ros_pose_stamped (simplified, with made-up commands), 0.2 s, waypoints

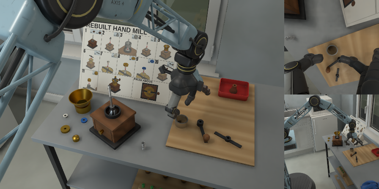R 797 -226 90, 0 1 -100, 94 -35 -1, 47, tips 0 -36 157, 30 125 157, 0 34 160, -30 124 157. Base. Camera 107 -351 769, 70 28 -66, 35 -94 -3
pose: {position: {x: 0.7974, y: -0.2265, z: 0.0900}, orientation: {x: -0.821, y: -0.571, z: 0.000, w: 0.003}}
gripper: {position: 0.0466}
thumb: {thumb_x: 0.0000, thumb_y: -0.0360, thumb_z: 0.1573}
index: {index_x: 0.0303, index_y: 0.1247, index_z: 0.1569}
middle: {middle_x: 0.0000, middle_y: 0.0339, middle_z: 0.1601}
ring: {ring_x: -0.0303, ring_y: 0.1245, ring_z: 0.1568}
base: {forward: 0.0000, left: 0.0000, turn_left: 0.000}

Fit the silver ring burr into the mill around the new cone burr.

pose: {position: {x: 0.7989, y: -0.2295, z: 0.0759}, orientation: {x: -0.821, y: -0.571, z: -0.002, w: -0.001}}
gripper: {position: 0.0471}
thumb: {thumb_x: 0.0000, thumb_y: -0.0363, thumb_z: 0.1573}
middle: {middle_x: 0.0000, middle_y: 0.0345, middle_z: 0.1597}
ring: {ring_x: -0.0303, ring_y: 0.1237, ring_z: 0.1574}
